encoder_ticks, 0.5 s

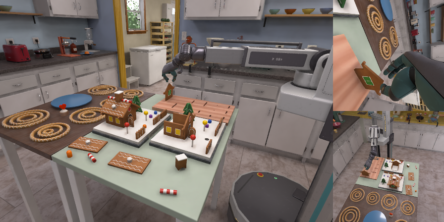R joints -38 91 164 -37 -60 9, 699 366 143, 25 -47 -84, 88 47 0, 22, tips 15 29 122, 24 66 123, 7 66 123, -9 32 79, -18 32 70. Torso joints 687. Base. Camera -118 1189 452, 65 -64 -41, -69 -72 1
1616,3084,164,1625,1369,2148,22,15,29,122,24,66,123,7,66,123,-9,32,79,-18,32,70,687,0,0,2048

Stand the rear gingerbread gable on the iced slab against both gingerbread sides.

1633,3069,193,1560,1326,2229,22,15,29,122,24,66,123,6,67,123,-9,31,77,-18,33,71,687,0,0,2048
